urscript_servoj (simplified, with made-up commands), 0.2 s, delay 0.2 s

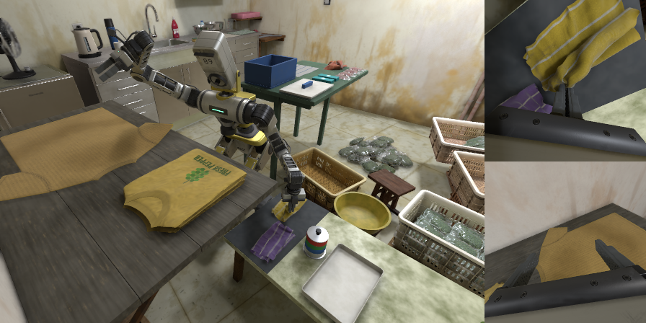R joints 130 33 -77 86 60 -106 -120, 515 -226 750, 81 -35 -46, -39 -92 1, 110. L joints -33 4 49 119 27 -98 -3, 115 447 66, 0 0 -100, -59 81 0, 3. Torso joints 116. Base. Camera 1018 773 1003, -68 -47 -56, -56 83 -2
right: servoj([2.2730, 0.5724, -1.3499, 1.5096, 1.0467, -1.8572, -2.0868])
right: rq_move(0)
left: servoj([-0.5827, 0.0691, 0.8573, 2.0810, 0.4723, -1.7029, -0.0496])
left: rq_move(248)
set_torso([0.116])
set_base([0.000, 0.000, 0.0000])

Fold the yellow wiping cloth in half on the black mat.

left: servoj([-0.6536, 0.1007, 0.7536, 2.1664, 0.4998, -1.6938, -0.2050])
left: rq_move(242)
set_base([0.000, 0.000, 0.0002])
